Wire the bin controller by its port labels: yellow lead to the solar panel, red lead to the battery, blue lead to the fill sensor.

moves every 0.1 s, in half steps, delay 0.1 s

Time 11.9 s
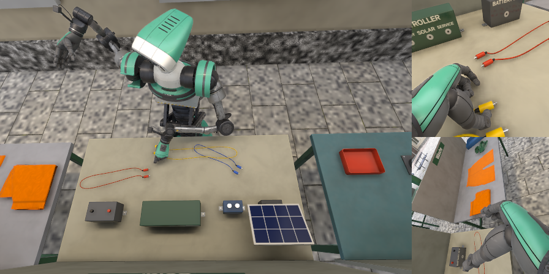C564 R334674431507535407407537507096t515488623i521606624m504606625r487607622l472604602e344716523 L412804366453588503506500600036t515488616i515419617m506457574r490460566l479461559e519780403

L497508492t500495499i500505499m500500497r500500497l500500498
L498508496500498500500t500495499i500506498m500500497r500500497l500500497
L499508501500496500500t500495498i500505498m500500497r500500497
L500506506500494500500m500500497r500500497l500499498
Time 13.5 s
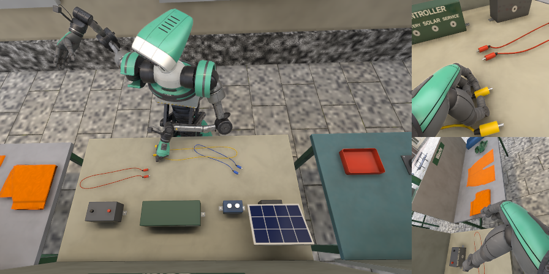C564 R334674431507535407407537507096t515488623i521606624m504606625r487607622l472604602e344716523 L412808369453588498496500600003t518465604i519440605m506455564r490457557l478459552e517783407

Lt500499500i500501501
Lt500497500i500504500
Lt500494498i501506498
Lt500492498i501507498
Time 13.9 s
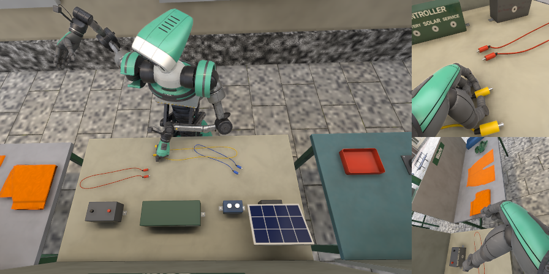C564 R334674431507535407407537507096t515488623i521606624m504606625r487607622l472604602e344716523 L412808369453588498496500600003t518465605i518440606m506455563r490457556l478458551e517783407

Lt500491497i501509497
L500500500500498500500t501489496i502510496
L501476496503490500500t501489495i502511495
L504444493506478500500e471500484
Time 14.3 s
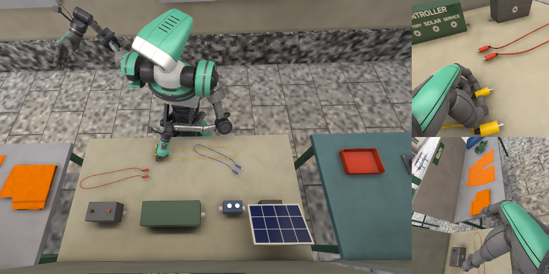C564 R334674431507535407407537507096t515488623i521606624m504606625r487607622l472604602e344716523 L412808369453588498495500600002t518464605i518440607m506455563r490457556l478458551e517783407

L510432477509466502500t500492496i501509496
L519446461513456504500t501492496
L529468448514450505500t501490495i502510495
L533486440513448506500t501489494i502511494
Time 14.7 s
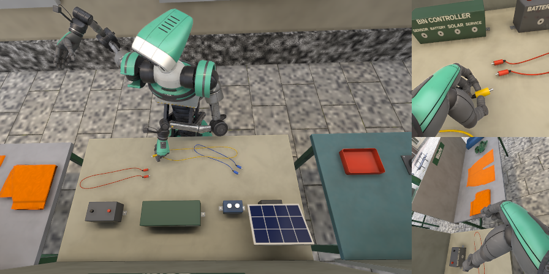C564 R334674431507535407407537507096t515488623i521606624m504606625r487607622l472604602e344716523 L415795362452588492469492595002t518464606i518440607m506455563r490457556l478458551e510783404

L534496436512448508500t501492496i502508496e471500493
L534500436512450508500t500494497i501506497
L534500436510450509500t500496498i501505498
L533500438510450509500
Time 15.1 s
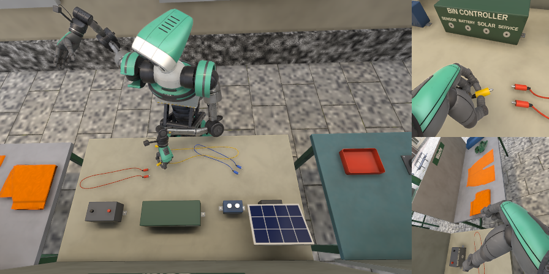C564 R334674431507535407407537507096t515488623i521606624m504606625r487607622l472604602e344716523 L422795348452586482437481575002t518464606i518440608m506455563r490457556l478458551e503784403

L533500438508450510500t501496498
L534500436506448511500
L534504433505448513500e470488486
L529508429505450513500t501494497i501506497
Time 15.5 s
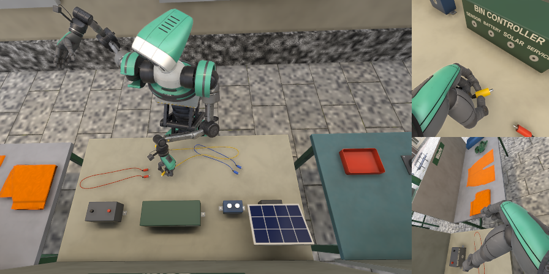C564 R334674431507535407407537507096t515488623i521606624m504606625r487607622l472604602e344716523 L429795334454583469416471545002t518465606i518440608m506455563r490457556l478458551e496783402

L523514424503452511500t501493496i501507496
L518520419502454513500t501492496i502508496
L511520426501462511500t501491495i502509495
L506518440499472507500t501489495i502510495
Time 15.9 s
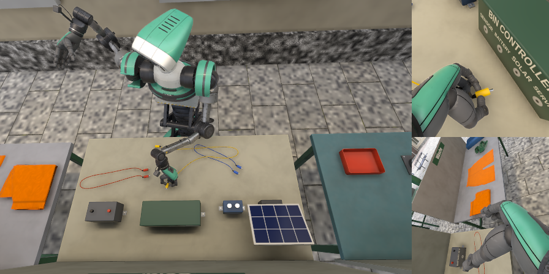C564 R334674431507535407407537507096t515488623i521606624m504606625r487607622l472604602e344716524 L434798317460581456409462513002t518465605i519440608m506455563r490457556l478458551e488779398

L503512464499484504500i501511494
L501504487499494501500t501488494
Lt501489494
Lt501493497i501507497
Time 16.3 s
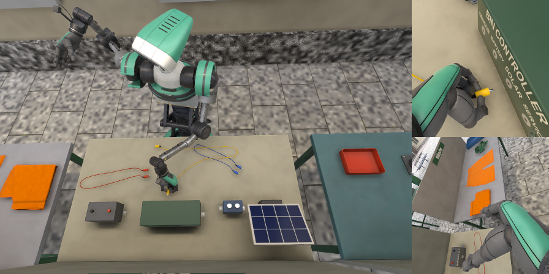C564 R334674431507535407407537507096t515488623i521606624m504606625r487607622l472604602e344716523 L435800310462580452409459504002t518464606i518440608m506455563r490457556l478458551e483776395

Lt501495498i501505497
hold
hold
Li501505498
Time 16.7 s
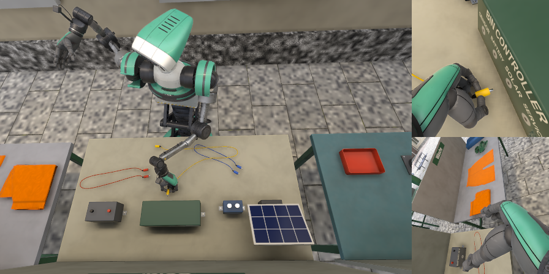C564 R334674431507535407407537507096t515488623i521606624m504606625r487607622l472604602e344716524 L435800310462579452409459504002t518465606i518440607m506455563r490457556l478458551e483776395

hold
hold
L499496489500498500500
L499494475503496500500
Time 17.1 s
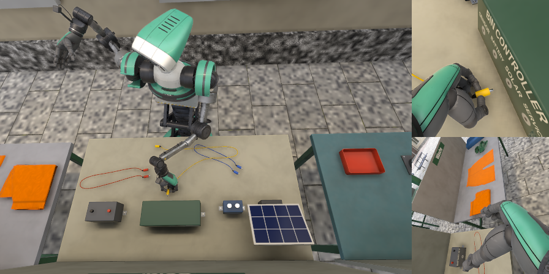C564 R334674431507535407407537507096t515488623i521606624m504606625r487607622l472604602e344716523 L435800310463579452409459504002t518464606i518440608m506455563r490457556l478458551e483776395

L497492468503494500500
L499494469
L499496477e499480480
L501498484e508482483
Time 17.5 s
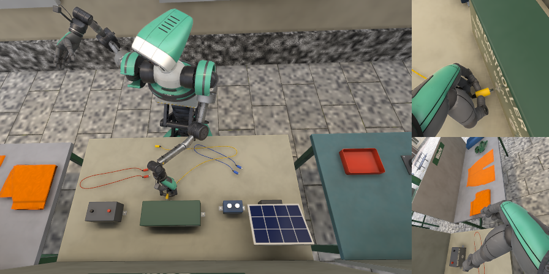C564 R334674431507535407407537507096t515488623i521606624m504606625r487607622l472604602e344716523 L434799304464580452409459501002t518464606i518440608m506455563r490457556l478458551e480771391

L502498486e505484486
L502498486e502486489
Le502492491
Lt501494498i501507497
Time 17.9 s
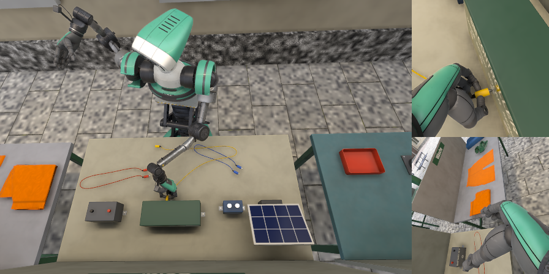C564 R334674431507535407407537507096t515488623i521606624m504606625r487607622l472604602e344716524 L435799301464580452409460501002t517464606i518440608m506455563r490457556l478458551e481768388

Lt502493497i502508496
Lt502491496i502509495
L500500494t502488494i502512493l501501500
L498500490t503483491i503517490
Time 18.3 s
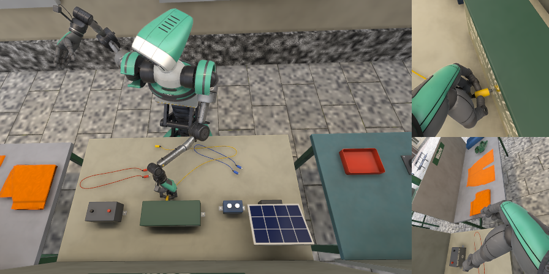C564 R334674431507535407407537507096t515488623i521606624m504606625r487607622l472604602e344716524 L435799301464580452409460501002t517464606i519440608m506455563r490457556l478458551e481768388

L498500487501498501500t504483490
L498500485
L498500485
L498498482
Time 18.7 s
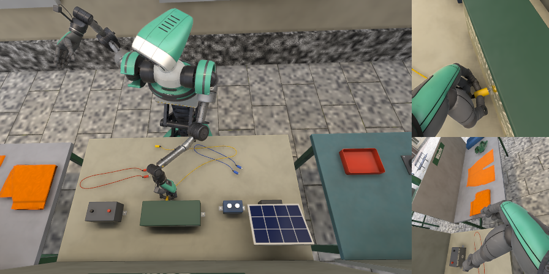C564 R334674431507535407407537507096t515488623i521606624m504606625r487607622l472604602e344716524 L434799300464580452409459499001t517464605i518440608m506455563r490457556l478459551e480767388

L499498480500498500500
Le498484487
hold
L499498483
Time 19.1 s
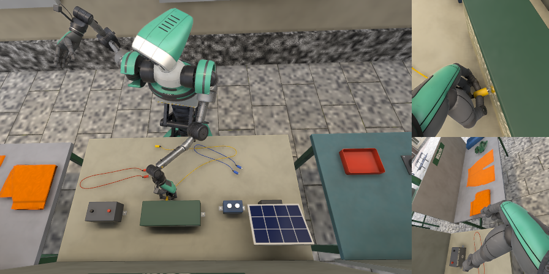C564 R334674432507535407407537507096t515488623i521606624m504606625r487607622l472604602e344716524 L434799300465581452409459498001t516463605i518440608m506455563r490457556l478459551e480765387

hold
hold
L499496480500502500500
L500496476503504500500
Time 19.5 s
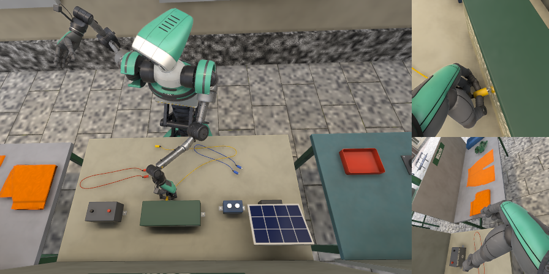C564 R334674432507535407407537507096t515488623i521606624m504606625r487607622l472604602e344716524 L434799300465581452409459498001t516463605i518440608m506455563r490457556l478459551e480765386

L502494474
L502496477503504500500
hold
L500498479
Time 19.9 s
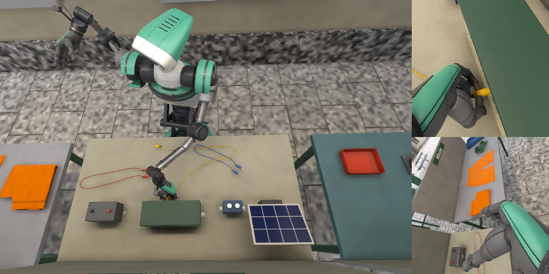C564 R334674432507535407407537507096t515488623i521606624m504606625r487607622l472604602e344716523 L434799299464582455409459498001t515463605i518439608m506455563r490457556l478459551e479763385

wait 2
L499500489t504486493i503516491
L499500499t504488494i503514492
L499500504t503489495i502513493
L499498504t502490495i500512493
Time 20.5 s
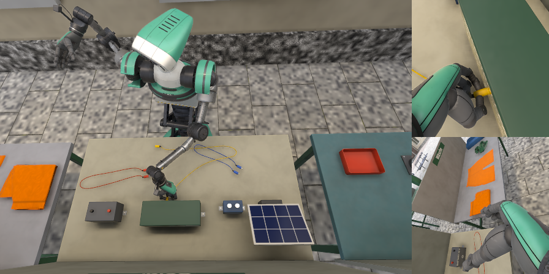C564 R334674431507535407407537507096t515488623i521606624m504606625r487607622l472604602e344716523 L434799299464582454409459498001t516463605i520439608m506455563r490457556l478459551e480764386

L499500504t502491495i501511494
hold
Lt501491496i502510495
hold
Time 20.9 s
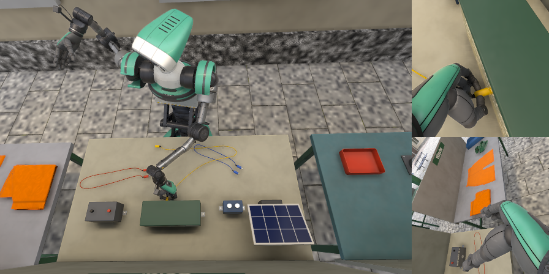C564 R334674430507535407407537507096t515488623i521606624m504606625r487607622l472604602e344716523 L435799299464582455409459499001t517464605i518440608m506455563r490457556l478459551e480765386

Lt501494497i502507497
L499500501t500498499i500503499
L499500499t500501500i499500500
Lt500501500i499499500
Lt500502500i500498500
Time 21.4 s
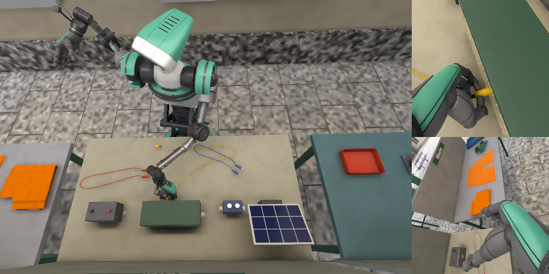C564 R334674431507535407407537507096t515488623i521606624m504606625r487607622l472604602e344716523 L435799299464582455409459499003t517465605i518439608m506455563r490457556l478459551e480765386

Lt500503500i500498499
Lt500506499i500495499m500500502r500501501l500501501
Lt500508502i499493500m500501506r500501502
Li499495500r500502506l501502505
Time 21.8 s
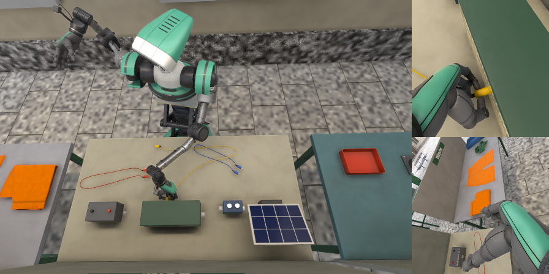C564 R334674431507535407407537507096t515488623i521606624m504606625r487607622l472604602e344716524 L434799299464582455409459499009t517469605i518434607m506455564r490458557l478459551e480765386

L502494504t500504501i499498500m500500506r500501504l501501504
L501470525499506499500m500500506r500502504
L501444550498514496500i500501500r500502503l500500502
L499432575498532493500r500501503e551524509
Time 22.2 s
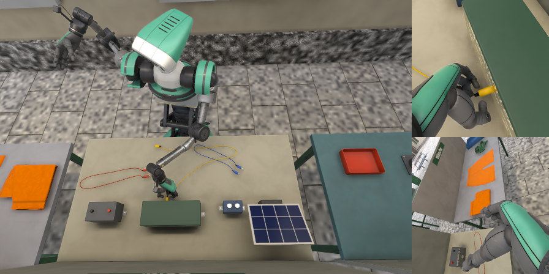C564 R334674430507535407407537507096t515488623i521606624m504606625r487607622l472604602e344716523 L434795303463582455408460502016t517474606i517431608m506456573r490460562l478460556e482766387

L494436589498546490500l500500502e576510497
L480454596498554487500r500499502e573502494
L463476596498558487500l501500502e548506501
L448492596497558489500e526512510
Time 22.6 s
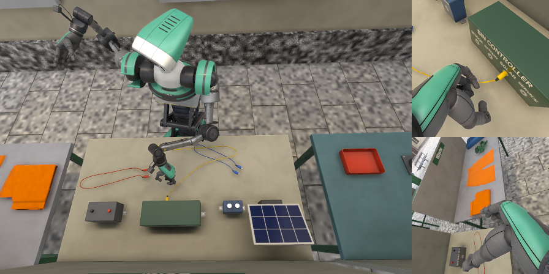C564 R334674431507535407407537507096t515488623i521606624m504606625r487607622l472604602e344716523 L431783322457584467411468533016t517474606i517432608m506456574r490460565l478461558e495769387

L438502595494558489500r500500501e512514511
L431508594492558490500l500500501e505512510
L431512594492556490500e499510507
L431510594491556492500e495506506
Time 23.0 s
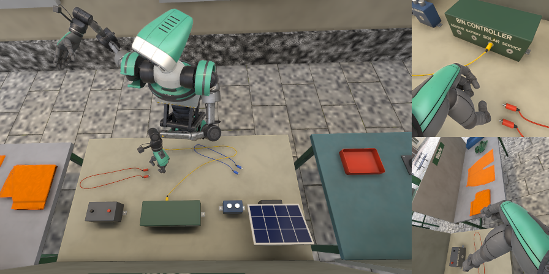C564 R334674431507535407407537507096t515488623i521606624m504606625r487607622l472604602e344716523 L418784343453586482431477569016t517474606i517432608m506456574r490460566l479461559e498772389

L429512592490556493500e492506506
L429512592488556495500e490504505
L429510592490556496500e486502503
L429510592489556498500e483502501
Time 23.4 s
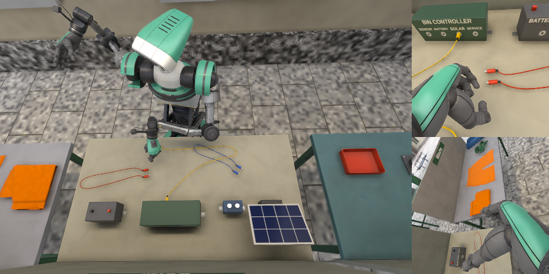C564 R334674431507535407407537507096t515488623i521606624m504606625r487607622l472604602e344716523 L403787364452588494464487592016t517474606i517432608m506456574r490460566l479461560e496773390

L429510592489556498500e480500501
L430512591489556501500e479500502
L433508588487554502500e477498501
L444508576490546502500e479498500
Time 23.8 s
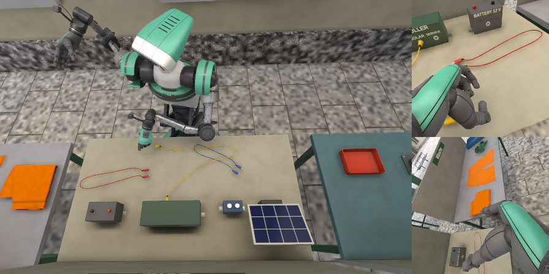C564 R334674431507535407407537507096t515488623i521606624m504606625r487607622l472604602e344716524 L388789384454588506504496600016t517474606i517432608m506456574r490460566l479461560e492773390

L456506560493536502500
L475504534497520503500
hold
hold
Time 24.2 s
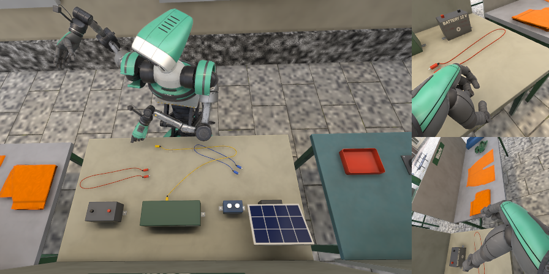C564 R334674431507535407407537507096t515488623i521606624m504606625r487607622l472604602e344716523 L380791395454588512525501597016t517474606i517432608m506456574r490460566l479461560e488773391

L501500499500500500500
B500501501
B499508507
B498520519
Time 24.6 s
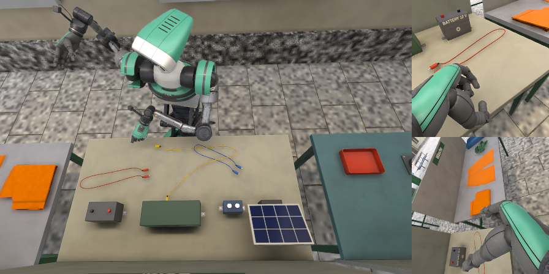C564 R334674430507535407407537507096t515488623i521606624m504606625r487607622l472604602e344716523 L380791394455588511525501597016t517474606i517432608m506456574r490460566l479461560e488773391

B497533533
B495543542
B494547545
B495545543
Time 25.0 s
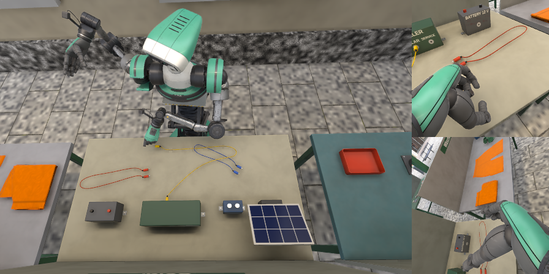C564 R353674418517536408407537497096t515488623i521606624m504606625r487607622l472604602e352716514 L403791387454588507515500599016t517474606i517432608m506456574r490460566l479461560e507773394

B496537536
B497525525
B498511512
hold
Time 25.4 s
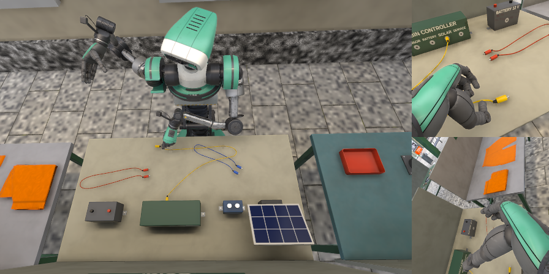C564 R374673409525536410407536489096t515488623i521606624m504606625r487607622l472604602e363716502 L426790383452588502506501600016t517474606i517432608m506456574r490460566l479461560e530773400

hold
hold
hold
hold
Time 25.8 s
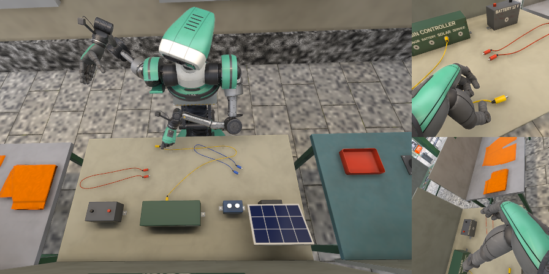C564 R371674409525535410408537489096t515488623i521606624m504606625r487607622l472604602e363716502 L424791383453588502506500600016t517474606i517432608m506456574r490460566l479461560e531773401

hold
hold
hold
hold
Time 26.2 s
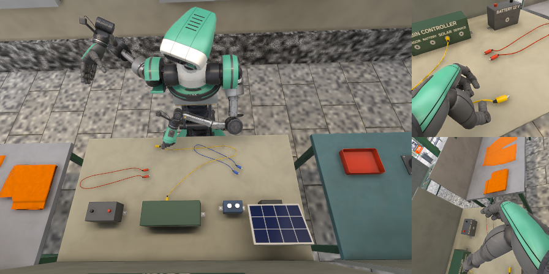C564 R372674409525535410408537489096t515488623i521606624m504606625r487607622l472604602e364716502 L425791383453588502506500600016t517474606i517432608m506456574r490460566l479461560e531773400

L483522501
L463548502
L452564502
L452564502t500497500i500503500
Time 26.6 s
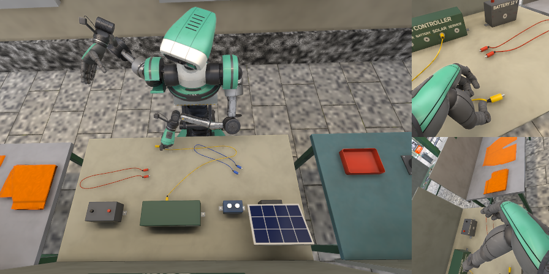C564 R373674409525535410408537489096t515488623i521606624m504606625r487607622l472604602e363716502 L419797383453588503506500600016t517474606i517432608m506456574r490460566l479461560e528774402

L465556503t501495500i501505500e474508511
L479542502500500500500
L492522500t500497500i500505500
Li500505500
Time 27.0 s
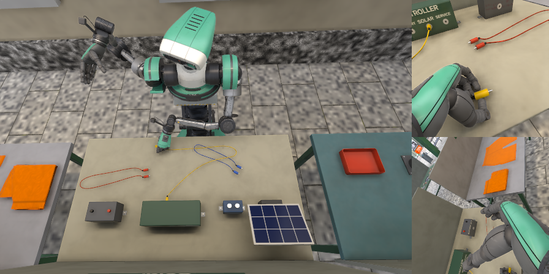C564 R372674409525535410408537489096t515488623i521606624m504606625r487607622l472604602e363716502 L413808383453588503506500600009t518470606i518436608m506456574r490460566l479461560e522776404

Lt499499500i500505500
Lt500498500i501505500
Lt500497500i501505500
Lt500499500i500501500
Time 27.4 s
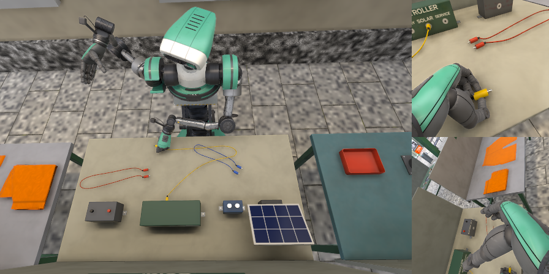C564 R372674409525535410408537489096t515488623i521606624m504606625r487607622l472604602e364716502 L413808384453588503506500600005t518469606i518441608m506456574r490460566l479461560e522776405

Lt500495498i501505497m500500499r500499499l500500499
Lt500490496i501509495m500500497r500500497l501500497
Lt501487494i502512493m500500497
Lm500500497r500500497l501499497
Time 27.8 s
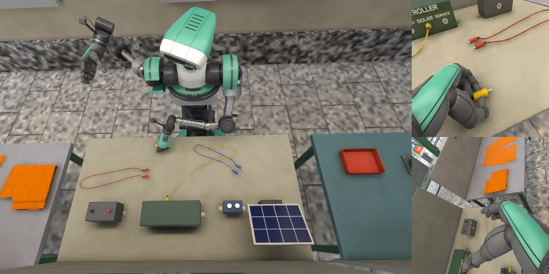C564 R372674409525535410408537489096t515488623i521606624m504606625r487607622l472604602e363716502 L413808384453588503506500600003t518467606i518442607m506456572r490460564l479461558e522776405

L503496500500498500500m500500497r500500497
L507464498500488500500m500500497r500500497l500500498
L520430493501476499500t501490495i502510495m500500497r500500497l500500498e486478479
L554430482501470499500t501491496i502509496m500500497l500500498e513470468
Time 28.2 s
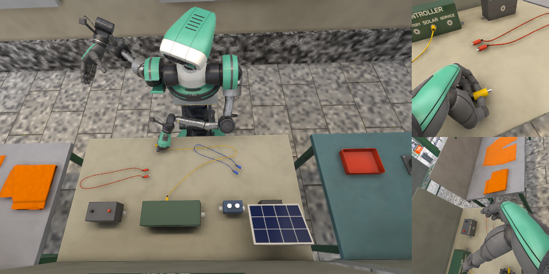C564 R372674409525535410408537489096t515488623i521606624m504606625r487607622l472604602e363716502 L414803383453588500500500600002t518466606i518442607m506456568r490460561l479460555e521776405

L591452469500466497500t500490496i502511495m500500497r500499497l500499498e546482477
L613476460500466497500t501489495i502512494m500500497l500499498e571496494
L620492458500470497500t501488494i502513493r500499498l500499498e584500503
L621498456501472499500m500499498r500499498e590500509
